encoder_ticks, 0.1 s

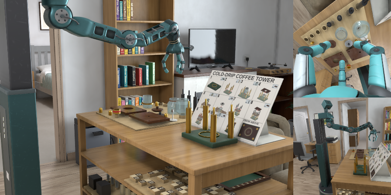R joints 2 67 44 21 -77 148, 723 13 1071, 0 0 -100, -85 -52 1, 70, tips 0 -43 153, 38 22 153, -37 22 152. Torso joints 709. Base. Camera -456 -1562 1273, 53 83 -18, 84 -54 -1
2074,2807,2551,2292,1169,3728,70,0,-43,153,38,22,153,-37,22,152,709,0,0,2048

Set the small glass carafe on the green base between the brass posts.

2073,2813,2548,2291,1166,3731,70,0,-43,153,38,22,153,-38,22,152,684,0,0,2048
